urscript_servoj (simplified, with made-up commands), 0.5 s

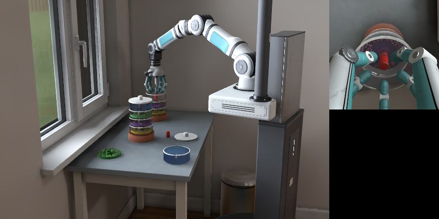R joints 18 55 62 0 63 34, 721 -217 178, 1 0 -100, 61 -79 1, 49, tips 0 -32 146, 31 -10 146, 19 26 146, -19 26 147, -30 -10 147. Torso joints 662. Base. Camera -601 1783 713, 51 -82 -26, -85 -53 -1
servoj([0.3183, 0.9638, 1.0738, 0.0004, 1.0932, 0.5903])
rq_move(177)
set_thumb([0.000, -0.032, 0.146])
set_index([0.031, -0.010, 0.146])
set_middle([0.019, 0.026, 0.146])
set_ring([-0.019, 0.026, 0.147])
set_little([-0.030, -0.010, 0.147])
set_torso([0.662])
set_base([0.000, 0.000, 0.0000])

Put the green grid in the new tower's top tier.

servoj([0.2419, 0.6179, 1.5386, 0.0030, 0.7018, 0.6655])
rq_move(175)
set_index([0.032, -0.010, 0.146])
set_middle([0.019, 0.027, 0.146])
set_ring([-0.019, 0.027, 0.147])
set_little([-0.031, -0.010, 0.147])
